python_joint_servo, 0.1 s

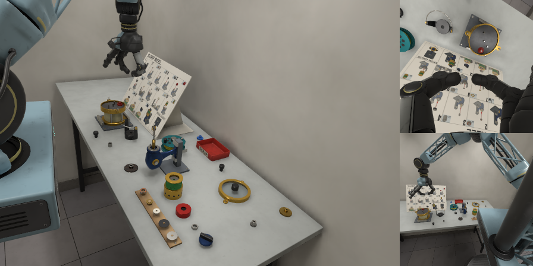R joints -42 46 25 84 -24 52 -44, 472 669 235, 4 5 -100, -47 88 2, 19, tips 0 -22 158, 30 124 157, 0 20 160, -30 125 157. Torso joints 580. Camera 199 -487 603, 43 77 -47, 90 -43 11
arm.servo_j([-0.741, 0.799, 0.442, 1.460, -0.414, 0.911, -0.760])
arm.gripper.move(0.019)
arm.move_thumb(0.000, -0.022, 0.158)
arm.move_index(0.030, 0.124, 0.157)
arm.move_middle(0.000, 0.020, 0.160)
arm.move_ring(-0.030, 0.125, 0.157)
torso.move(0.580)

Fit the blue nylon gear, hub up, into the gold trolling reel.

arm.servo_j([-0.630, 0.701, 0.489, 1.575, -0.428, 0.856, -0.914])
arm.move_thumb(0.000, -0.023, 0.158)
